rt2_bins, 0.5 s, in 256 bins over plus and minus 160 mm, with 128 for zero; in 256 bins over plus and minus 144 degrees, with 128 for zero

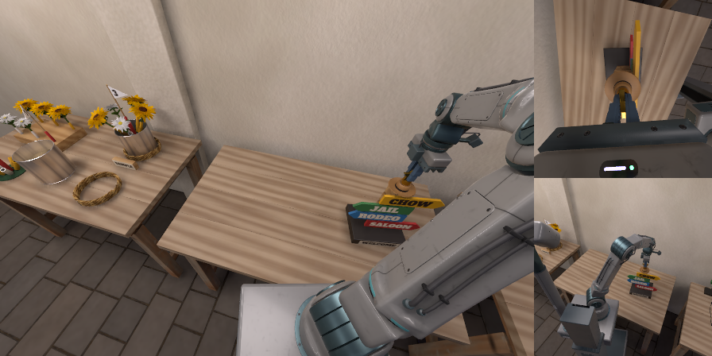R 438 -298 322, 0 -1 -100, -100 3 0, 8. Base. Camera 3 150 804, 66 0 -75, -1 -100 0

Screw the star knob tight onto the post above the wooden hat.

0 128 129 128 129 128 71 255 128 128 128
